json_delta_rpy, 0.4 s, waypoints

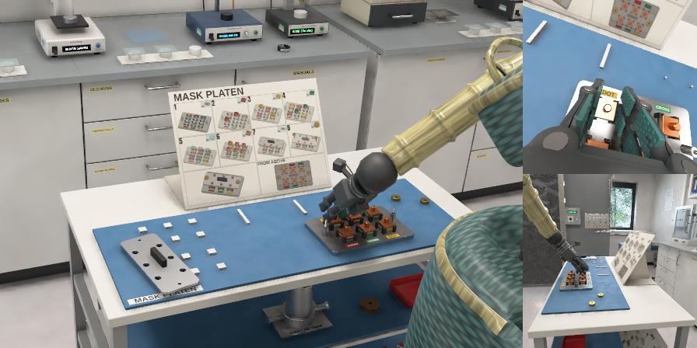R 715 -126 64, 65 -3 -76, -5 -100 -1, 29. Camera -551 823 963, 77 -45 -46, -48 -88 6

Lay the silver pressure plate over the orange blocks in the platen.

{"arm": {"position": {"x": 0.0, "y": 0.2, "z": 3.6}, "rotation": {"roll": -0.1, "pitch": 0.0, "yaw": -0.1}, "grip": 0.40}}
